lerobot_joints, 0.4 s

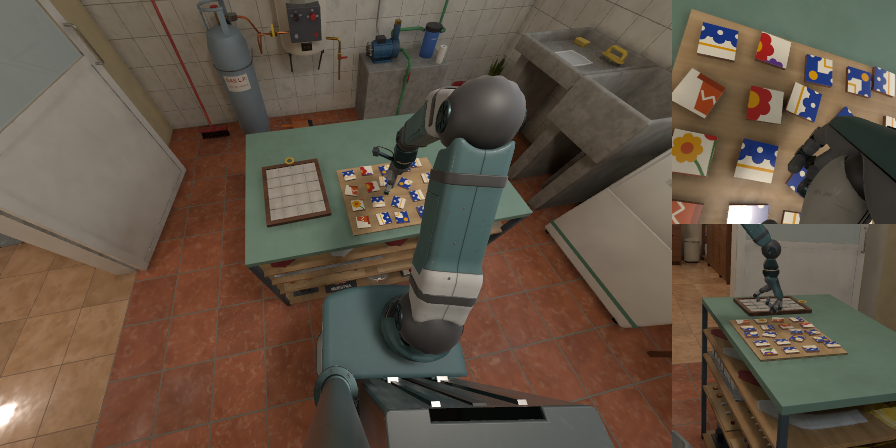R joints 6 33 105 39 17, 523 -23 106, -52 23 -82, 76 -31 -57, 33, tips 16 14 109, 16 80 110, 6 44 75. Torso joints 656. Base. Camera 7 172 771, 50 -1 -87, -2 -100 0
{"j1.pos": 5.8, "j2.pos": 33.1, "j3.pos": 105.4, "j4.pos": 38.8, "j5.pos": 17.1, "grip.pos": 34, "thumb_x.pos": 15.5, "thumb_y.pos": 13.9, "thumb_z.pos": 109.0, "index_x.pos": 15.6, "index_y.pos": 79.5, "index_z.pos": 109.6, "middle_x.pos": 6.1, "middle_y.pos": 43.6, "middle_z.pos": 74.5, "t1.pos": 655.6, "forward.pos": 0.0, "left.pos": 0.0, "turn_left.pos": 0.0}

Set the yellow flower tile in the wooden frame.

{"j1.pos": 5.8, "j2.pos": 32.0, "j3.pos": 105.3, "j4.pos": 40.0, "j5.pos": 17.2, "grip.pos": 34, "thumb_x.pos": 15.5, "thumb_y.pos": 13.9, "thumb_z.pos": 108.3, "index_x.pos": 15.9, "index_y.pos": 79.8, "index_z.pos": 109.4, "middle_x.pos": 6.1, "middle_y.pos": 43.6, "middle_z.pos": 75.1, "t1.pos": 611.9, "forward.pos": 0.0, "left.pos": 0.0, "turn_left.pos": 0.0}
